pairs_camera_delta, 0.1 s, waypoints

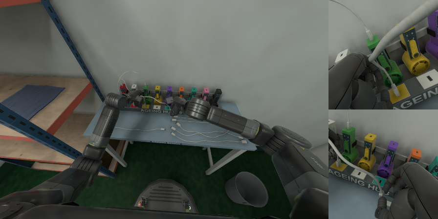R 37 9 604, -41 50 76, 9 -81 58, 1, tips 17 35 106, 18 57 108, 7 45 62, -10 42 56, -22 41 51. L -142 -45 710, 29 45 85, -8 89 -44, 8, tips 17 -30 107, 18 -64 108, 6 -44 74, -10 -40 67, -21 -39 60. Base. Camera 580, 0 -65 -76

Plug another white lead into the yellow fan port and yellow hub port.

R: position x=+0 y=+0 z=+1 rotation rx=+0.5 ry=+0.2 rz=-0.1 grip=-1 thumb thumb_x=+1 thumb_y=+8 thumb_z=-5 index index_x=+1 index_y=-8 index_z=-4 middle middle_x=+0 middle_y=+0 middle_z=+0 ring ring_x=+0 ring_y=+0 ring_z=+0 little little_x=+1 little_y=-1 little_z=+0 | L: position x=-1 y=+0 z=+0 rotation rx=+0.3 ry=-0.3 rz=+0.1 thumb thumb_x=+0 thumb_y=+1 thumb_z=+1 index index_x=+0 index_y=+0 index_z=+0 middle middle_x=+0 middle_y=+0 middle_z=+0 ring ring_x=+0 ring_y=+0 ring_z=+0 little little_x=+0 little_y=+0 little_z=+0 | base forward=+0 left=+0 turn_left=+0.0
